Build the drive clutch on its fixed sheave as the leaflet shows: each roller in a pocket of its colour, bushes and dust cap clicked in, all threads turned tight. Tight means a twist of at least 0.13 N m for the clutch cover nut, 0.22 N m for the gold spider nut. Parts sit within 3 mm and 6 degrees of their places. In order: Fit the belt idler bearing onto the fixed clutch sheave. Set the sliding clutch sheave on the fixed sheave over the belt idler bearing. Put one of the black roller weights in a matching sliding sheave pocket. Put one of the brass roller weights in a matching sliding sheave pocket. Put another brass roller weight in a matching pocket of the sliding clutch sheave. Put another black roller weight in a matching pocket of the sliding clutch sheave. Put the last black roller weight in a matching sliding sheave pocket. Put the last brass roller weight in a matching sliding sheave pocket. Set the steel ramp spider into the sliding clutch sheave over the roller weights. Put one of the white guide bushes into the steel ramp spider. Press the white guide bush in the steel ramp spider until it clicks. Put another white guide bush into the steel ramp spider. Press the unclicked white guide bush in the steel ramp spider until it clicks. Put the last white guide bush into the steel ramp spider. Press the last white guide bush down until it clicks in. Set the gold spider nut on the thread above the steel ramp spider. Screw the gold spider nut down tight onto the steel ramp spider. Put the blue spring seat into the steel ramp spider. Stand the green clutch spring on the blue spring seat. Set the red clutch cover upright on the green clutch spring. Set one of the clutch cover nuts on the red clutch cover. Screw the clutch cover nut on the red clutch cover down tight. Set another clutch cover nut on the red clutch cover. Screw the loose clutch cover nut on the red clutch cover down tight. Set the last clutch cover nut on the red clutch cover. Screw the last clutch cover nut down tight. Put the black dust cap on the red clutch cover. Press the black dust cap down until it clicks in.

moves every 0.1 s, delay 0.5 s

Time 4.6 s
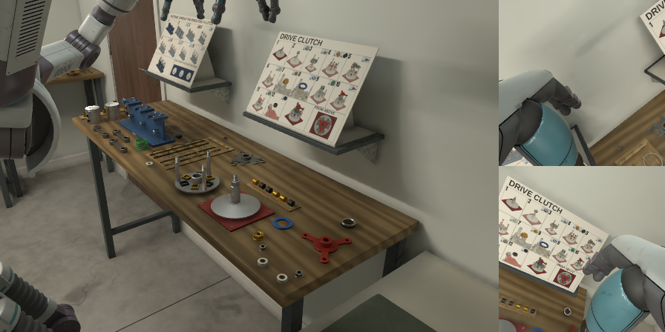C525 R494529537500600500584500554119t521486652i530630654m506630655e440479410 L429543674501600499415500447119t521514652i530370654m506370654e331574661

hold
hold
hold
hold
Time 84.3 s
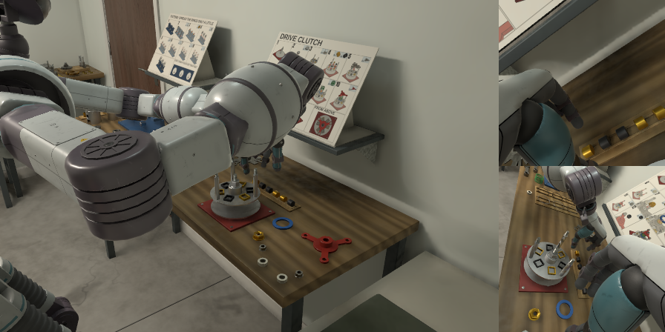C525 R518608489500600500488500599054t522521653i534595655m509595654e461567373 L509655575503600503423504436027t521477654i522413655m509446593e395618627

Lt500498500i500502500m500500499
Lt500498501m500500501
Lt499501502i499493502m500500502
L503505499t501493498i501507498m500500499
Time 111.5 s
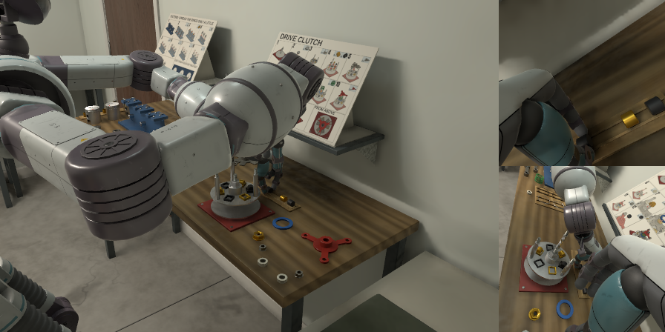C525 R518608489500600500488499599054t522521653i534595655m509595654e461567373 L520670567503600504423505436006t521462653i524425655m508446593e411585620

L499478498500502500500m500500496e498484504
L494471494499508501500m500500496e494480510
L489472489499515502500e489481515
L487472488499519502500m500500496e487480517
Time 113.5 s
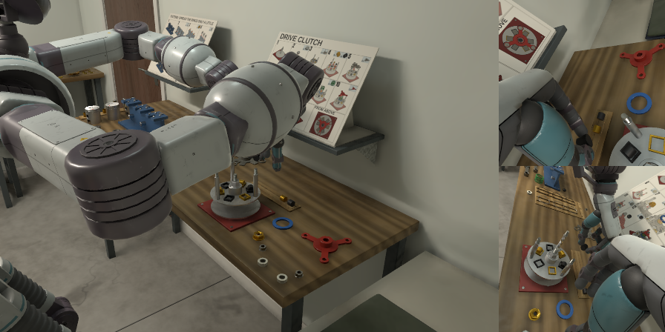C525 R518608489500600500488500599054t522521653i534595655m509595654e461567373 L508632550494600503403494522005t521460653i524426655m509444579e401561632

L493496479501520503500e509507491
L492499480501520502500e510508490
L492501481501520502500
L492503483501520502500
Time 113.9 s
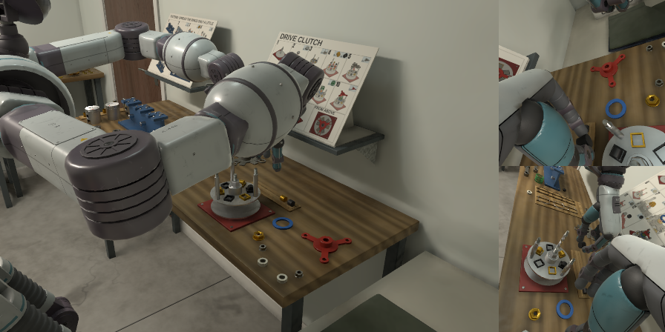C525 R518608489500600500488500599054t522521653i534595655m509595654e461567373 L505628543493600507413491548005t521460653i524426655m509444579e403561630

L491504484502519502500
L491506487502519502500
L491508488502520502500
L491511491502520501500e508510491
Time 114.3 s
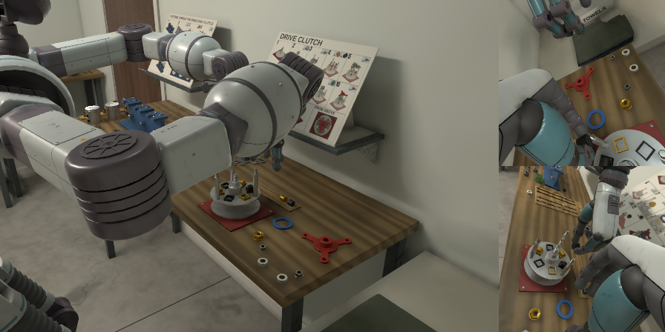C525 R518608489500600500488500599054t522521653i534595655m509595654e461567373 L502626534493599511433487573005t521460653i524426655m509444579e407564626

L491512493502519501500e507509492
L490515495502519501500e506511493
L490517496502520501500e506513492
L490518498503520501500
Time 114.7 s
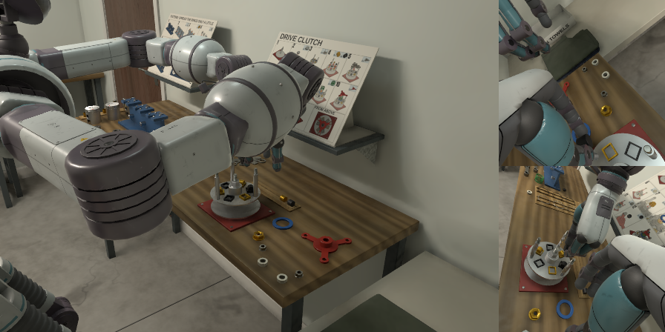C525 R518608489500600500488500599054t522521653i534595655m509595654e461567373 L498628529494599515453484587005t521460653i524426655m509444579e411569622

L490520499503520501500
L490521500502520501500
L490520500502519501500
L490520501503519500500
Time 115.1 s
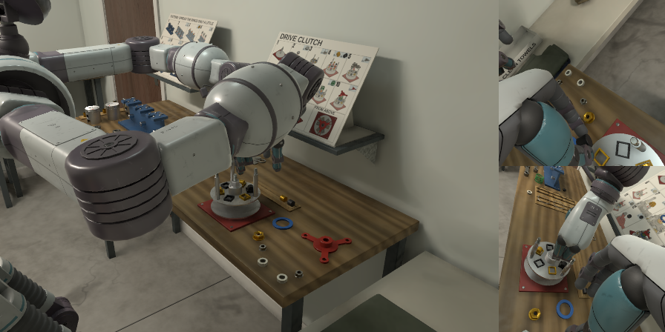C525 R518608489500600500488500599054t522521653i534595655m509595654e461567373 L494635526499598520482480596005t521460653i524426655m509444579e413573619

L490519500503518500500e504507494
L492516500502515501500e504505494
L494511500502511501500
hold
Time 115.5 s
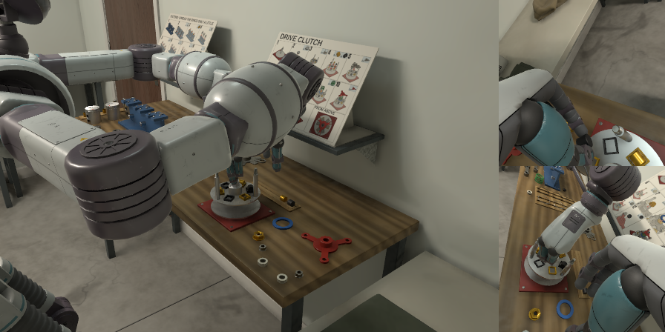C525 R518608489500600500488500599054t522520653i534595655m509595654e461567373 L491642526504597522507478597005t521460653i524426655m509444579e414579617

L499502500
L500500500500500500500
L500500500
hold
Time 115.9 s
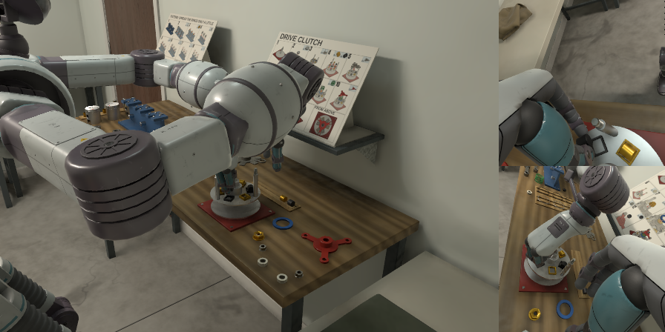C525 R518608489500600500488499599054t522521653i534595655m509595654e461567373 L487649526509597524530474592005t521460653i524426655m509444579e416582615

hold
L499506502499499498500
L498511504498497496500
L498514504498497496500
L499510503
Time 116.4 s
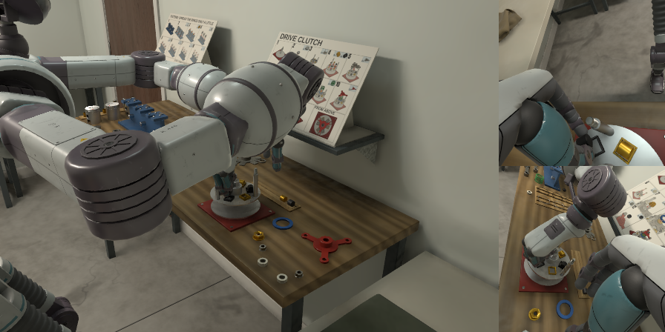C525 R518608489500600500488499599054t522521653i534595655m509595654e461567373 L487650526510597524532474591005t521460653i524426655m509444579e416582614

L500507500
hold
hold
hold
hold
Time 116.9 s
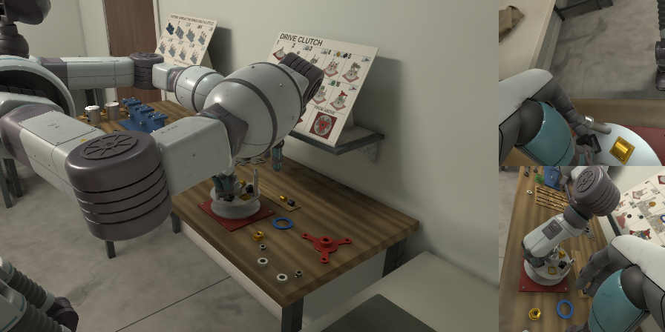C525 R518608489500600501488499599054t522521653i534595655m509595654e461567373 L487654527513596523528474593005t521460653i524426655m509444579e413585617

hold
Rt500496501i499506501m500494497
Rt499485502i495518502m499478484 L500500500
Rt500474500i492526500m499464462
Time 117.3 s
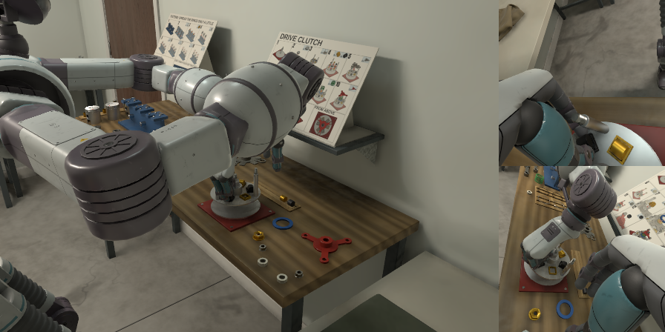C525 R518608489500600501488499599054t522521653i534595655m509595654e461567373 L487655527513597523528474593005t521460653i524426655m509444579e413586617

Rt500472498i491524498m500470451
Rt500480497i492517496m501483462
Rm501494480
Rm500497491
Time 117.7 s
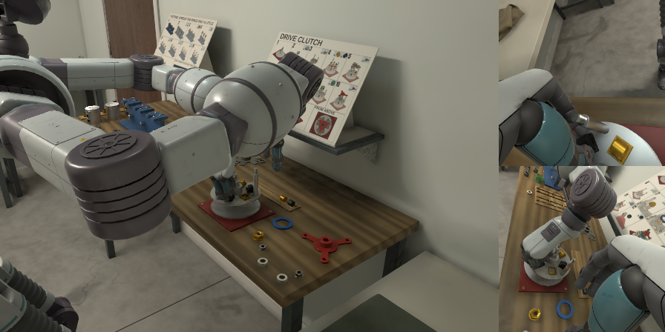C525 R518608489500600500488499599056t521518654i533598655m509591652e461567373 L487655527513597523528474593005t521460653i524426655m509444579e413586617

Rm500499493
hold
hold
hold
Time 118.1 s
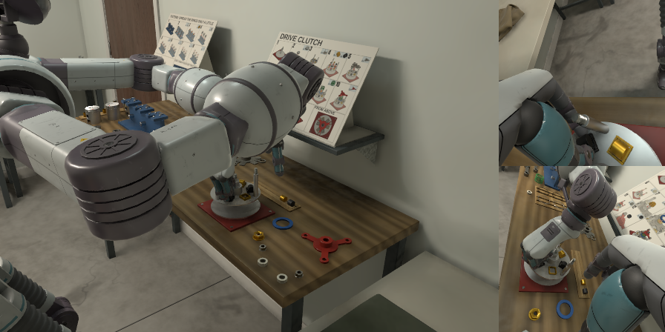C525 R518608489500600500488499599083t521488652i522627654m508556601e461567373 L487655527513597523528474593005t521460653i524426655m509444579e413586617

hold
hold
hold
hold
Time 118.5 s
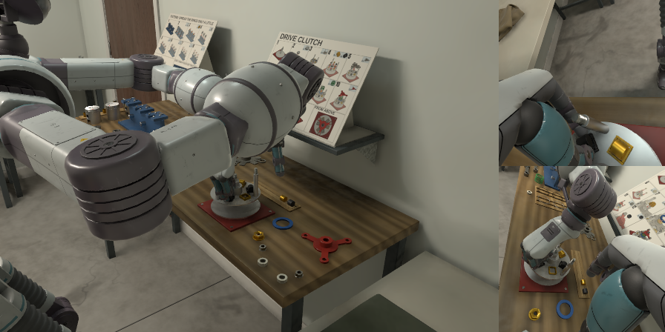C525 R518608489500600501488499599085t521487652i521629653m508554593e461567373 L487655527513597523528474593005t521460653i524426655m509444579e413586617

hold
hold
hold
hold
hold
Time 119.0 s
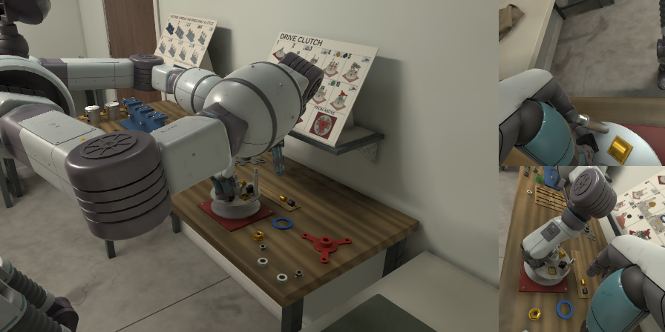C525 R518608489500600500488499599085t521487652i521629653m508554593e461567373 L487655527513597523528474593005t521460653i524426655m509444579e413586617

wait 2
Ri500495502 Lt501492498i501507498
Rt500503501i500489502 Lt500497499i500503499
Rt500507502i500486502 Lt500501500i500499500
Rt500510501i500487500
Rt500511501i500490500 Lt500501500i500499500
Rt500510500i500490500 Lt500501500i500499500
Rt500509499i500490500 Lt500501500i500499500
Rt500509500i500489500
Rt500509500i500489500 Li499499500
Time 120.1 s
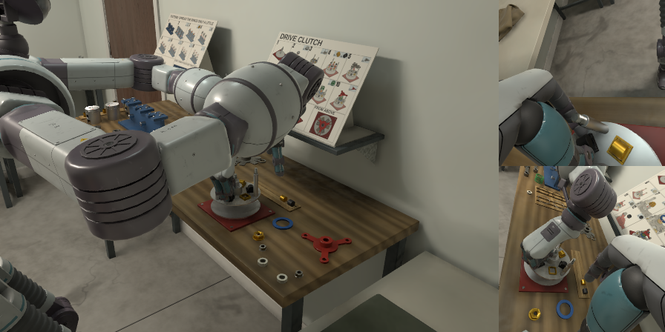C525 R518608489500600500488499599071t521493654i521614655m508554593e461567373 L487655527513597523528474593007t521462653i524424655m509444579e413586617

Rt500510500i500489500 Lt500499500
Rt500510500i501489500 Li499498500
Rt500509500i501489500 Li500498500
Rt500510500i501489500
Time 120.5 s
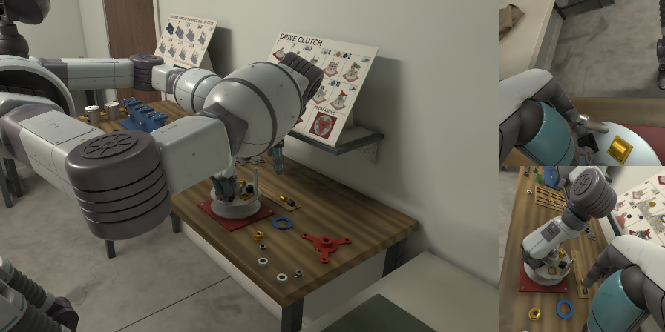C525 R518608489500600500488499599052t521506653i521602655m508554593e461567373 L487655527513597523528474593008t521462653i524424655m509444579e413586617

Rt500510500i500494500
Rt500511500i501494500
Rt500511500
Rt500511500
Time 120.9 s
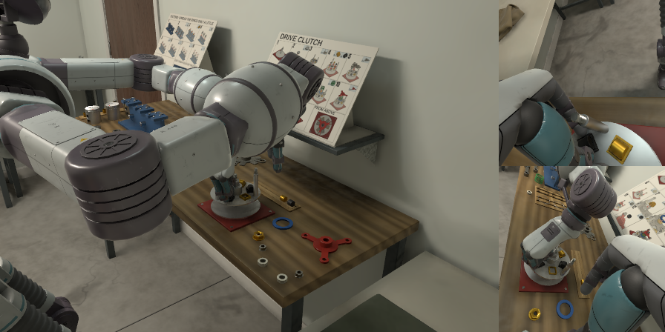C525 R518608489500600500488499599032t521518654i522587655m508554593e461567373 L487655527513597523528474593008t521462653i524423655m509444579e413586617

Rt500503499i500495499
Rt500501500i500499500
Rt500502500
Rt500505499i500497499 Li499500500
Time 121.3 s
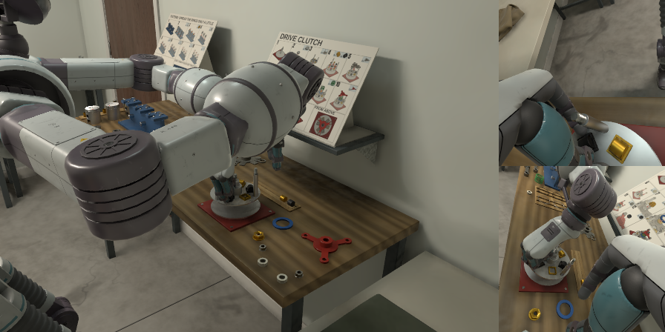C525 R518608489500600500488499599017t521529654i523580655m508554593e461567373 L487655527513597523528474593008t521462653i524423655m509444579e413586617

Rt500503500i500501500
R500500500500501500500
R502505505500504499500 L499493498501501499500
R504512513499508498500 L498484496e502488499
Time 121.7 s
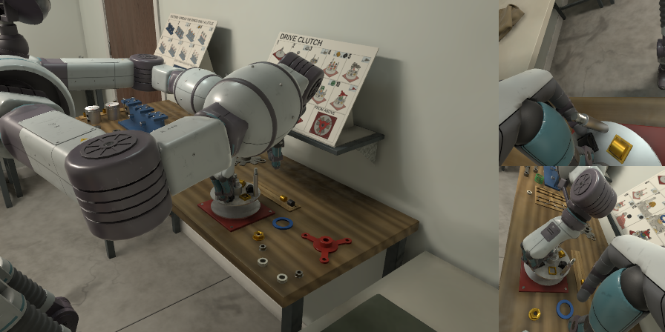C525 R518608489500600500488499599011t521534653i524578655m508554593e461567373 L487655527513597523528474593008t521462653i524423655m509444579e413586617

R505519521499512497500 L497472493i500499500m500501503e502481499
R507524527500516497500 L496463493t500501500m500502505e502478499
R508529530500519496500 L495455496499496501500i500499500m500501509e499476504
R509530532500520495500 L494452501497491501500m500500508e494476510
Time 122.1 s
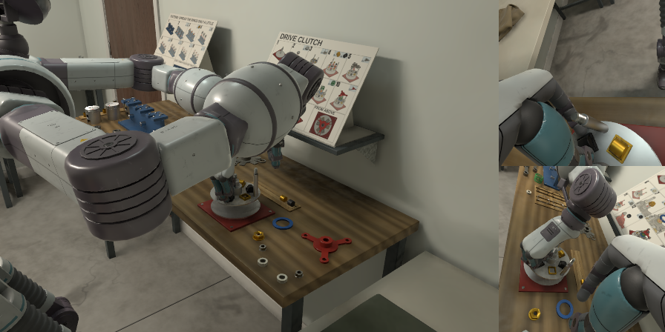C525 R518610491500600500491500600009t521537653i524578655m508554593e461567373 L486653527514596523528474592008t521462653i523423655m509444579e413585617

R509530532500520495500 L493457510496486502500
R509528533500519495500 L491465517495483502500m500500503
R508529532500519495500 L486482527495481501500m500500503
R508528532500519495500e522472541 L480496535495482500500e464499539
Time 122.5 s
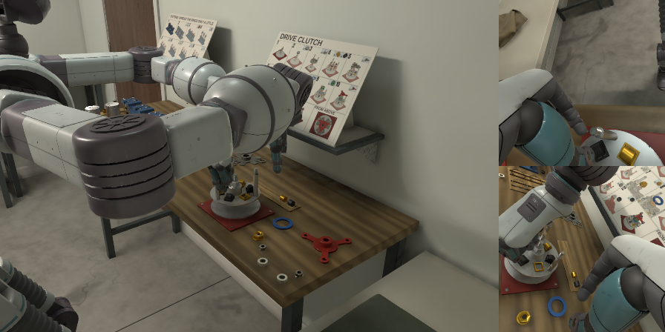C525 R522620501504600498514502599009t521537653i524579655m508554593e464558377 L485638525513596523525474593008t521462653i523421655m509446586e414577618

R508529532500519495500e525485542 L475506542495482500500m500500503e456504544
R509529532500519495500 L472511545495483500500e450509544
R510529533500519495500 L471515547495483500500m500500501e446512543
R510529534500519495500 L471516548495483500500e443512540
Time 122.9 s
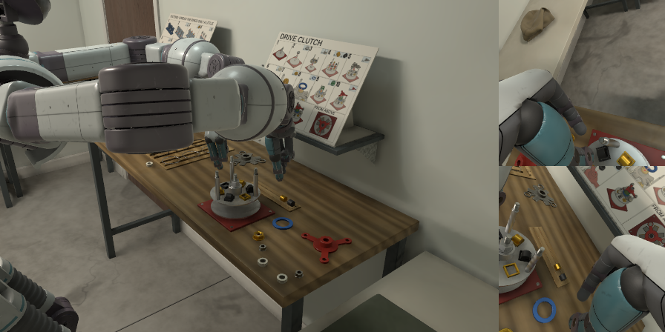C525 R525630512509599495538502593009t521537653i524579655m508554593e471541390 L481626530507598520506480598008t521462653i523421655m509446590e406571627

R510530533500519495500 L470517548495483500500e441513536
R513527533500519495500e525516551 L470514548495483500500e438511532
R512523528500516496500e521515546 L470515548495483500500e437510528
R510520521499512497500e515512539 L470516547495483500500e436510524
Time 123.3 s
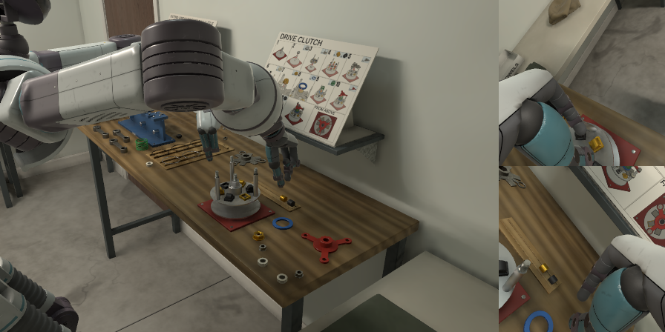C525 R529642525512599491561500579009t521537653i524579655m508554593e481536409 L470629548503599515482486597008t521462653i523421655m509446593e386573645

R507511513499508497500 L471515546496484500500e437509520
L471514545496484500500e438509516
L475512538497486500500e447507511
R500500499 L481509529497490500500e458505507
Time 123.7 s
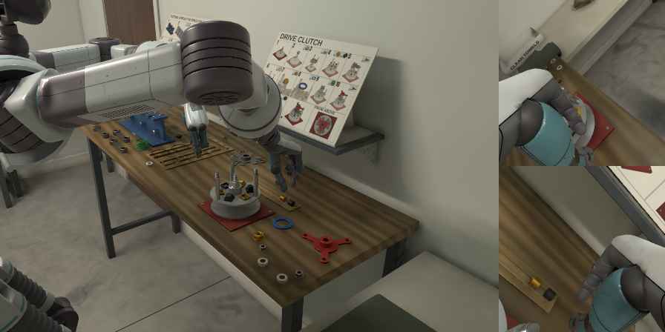C525 R533653538514598487579497562009t521537653i524579655m508554593e491541429 L458636567501600508458493591008t521462653i523421655m509446593e361578658

L489506517498494500500
L496504508
hold
hold
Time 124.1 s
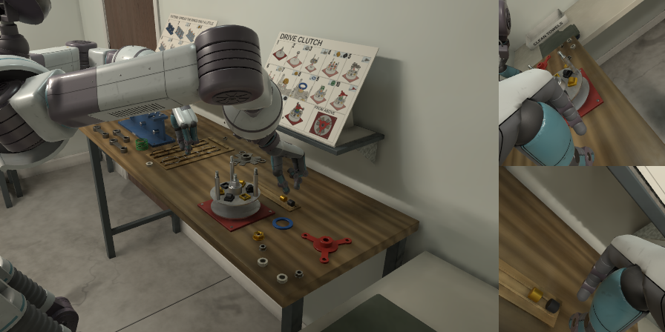C525 R535656541515598485583496556009t521537653i524579655m508554593e493543436 L446642585500600502439498579008t521462653i523421655m509446593e336582665

R500502501
R501510507
R503521512501501500500
R503529513
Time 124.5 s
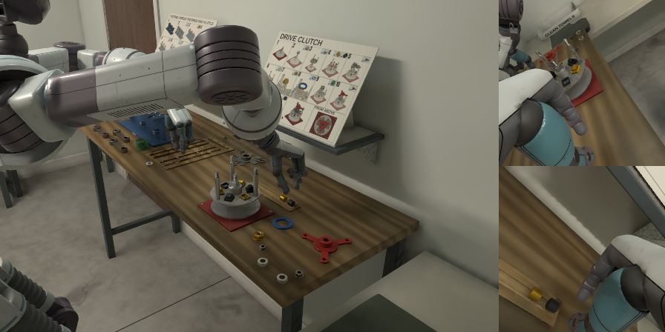C525 R535656541516598485583496556009t521537653i524579655m508554593e493543436 L443643590500600500435500576008t521462653i523421655m509446593e329583666

R503530509
R502525504500500500500
R500519501
R499510500
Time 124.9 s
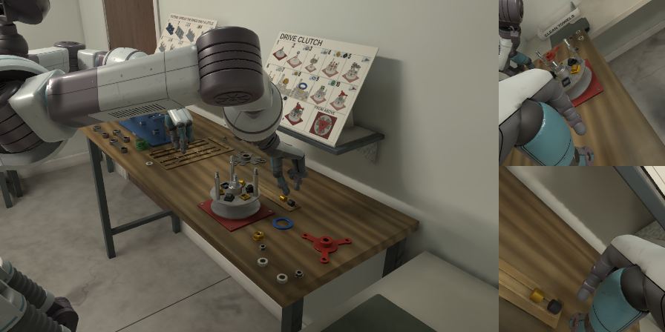C525 R536660543515598485583495556009t521537653i524579655m508554593e495545440 L443643590500600500435500576008t521462653i523421655m509446593e330582666

hold
hold
Rt501500500
Ri500499500
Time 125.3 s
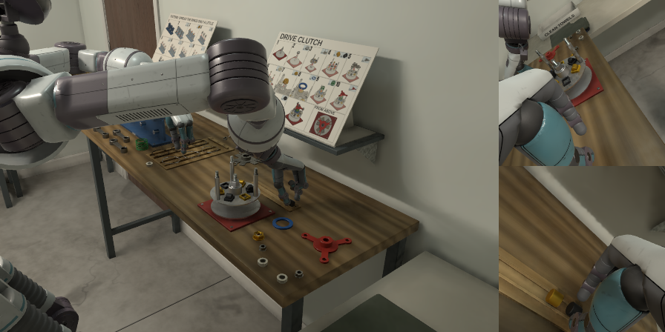C525 R536670546515598485583496555009t521537653i524579655m508554593e497550445 L443643590500600500435500576008t521462653i523421655m509446593e330582666

R500501499i500496500
R500499499
Ri500495500
Ri501495500
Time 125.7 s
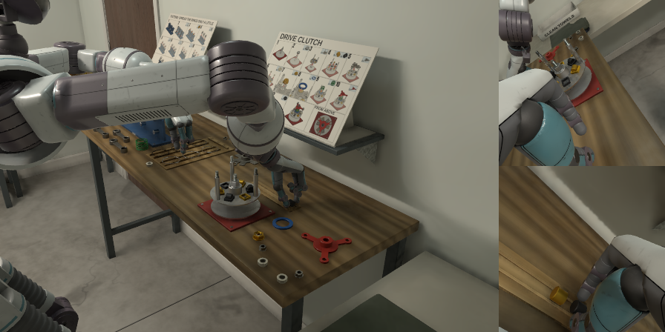C525 R536671546515598485583496555009t520537653i524579655m508554593e497551446 L443643590500600500435500576008t521462653i523421655m509446593e330582666

Rt500501500i500499500
Rt500505499i500497499m500500499
Rt501509498i501494498m500500496
Rt501511497i501492497
R500498500m500500496
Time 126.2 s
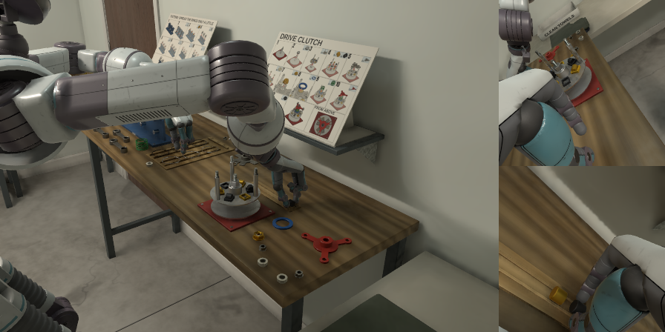C525 R536671546515598485583496555007t521537653i524575655m508554593e497550445 L443643590500600500435500576008t521462653i523421655m509446593e330582666

R500489500i502491497m500500496
R497478501500499500500m500500496
R484468502500497501500m500500496
R471464504499494501500m500500496
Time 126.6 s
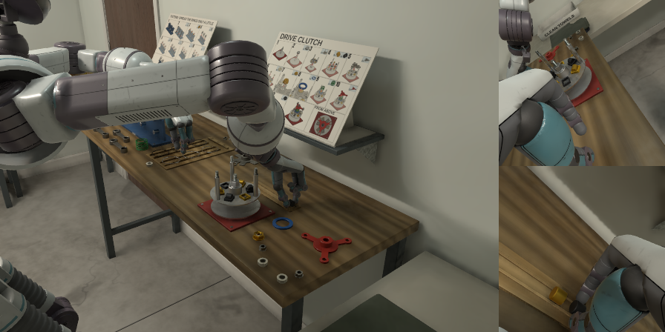C525 R536671546515598485583495555005t521539653i524574655m508554590e497550445 L443643590500600500435500576008t521462653i523421655m509446593e330582666

R468463505498489501500
R472465505497484502500m500500496
R478468505496481503500
R482470505496481503500
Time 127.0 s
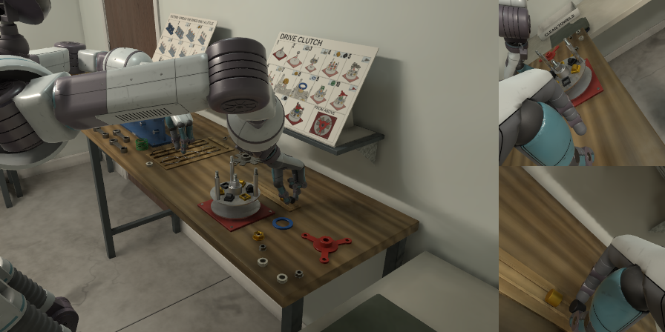C525 R535665546515598486583495556004t521540653i525574655m508554586e496546442 L443643590500600500435500576008t521462653i523421655m509446593e330582666

R483471505497481502500t501509498m500501498
R483471505497481502500
R483470506497481503500e489478494
R484471506496481503500
